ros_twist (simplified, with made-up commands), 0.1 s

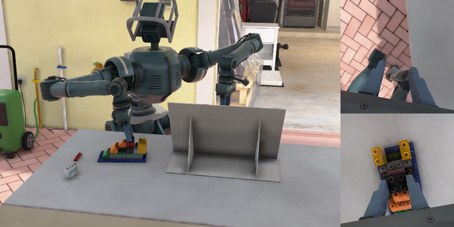R 349 -333 92, 11 16 -98, 81 -58 -1, 31. L 388 139 129, -1 0 -100, 41 -91 0, 40. Base. Camera 1723 -1111 737, -77 55 -33, 58 82 1

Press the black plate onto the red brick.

right_twist: {linear: {x: 0.003, y: -0.003, z: -0.013}, angular: {x: 0.00, y: 0.00, z: 0.00}}
right_gripper: {position: 0.000}
left_twist: {linear: {x: 0.000, y: 0.000, z: 0.000}, angular: {x: 0.00, y: 0.00, z: 0.00}}
left_gripper: {position: 0.040}
cmd_vel: {linear: {x: 0.000, y: 0.000}, angular: {z: 0.00}}
